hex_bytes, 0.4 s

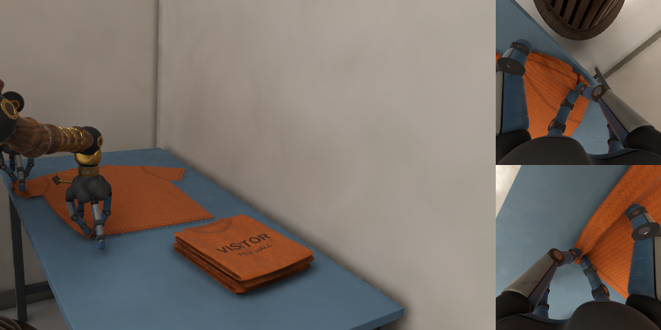R -436 662 1363, 0 100 0, 84 0 54, 0, tips 0 -7 179, 116 0 177, 0 12 179, -115 0 177. L -817 643 1715, 0 100 0, -84 0 -54, 0, tips 0 6 180, 115 0 177, 0 -12 180, -115 0 177. Base. Camera 1489, 2 30 96, 100 -7 0

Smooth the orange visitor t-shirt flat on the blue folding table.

80072774A800800800FFF8008008008008008008008008008008008008058D97FE800800800FFF800800800800800800800800800800800800800800800
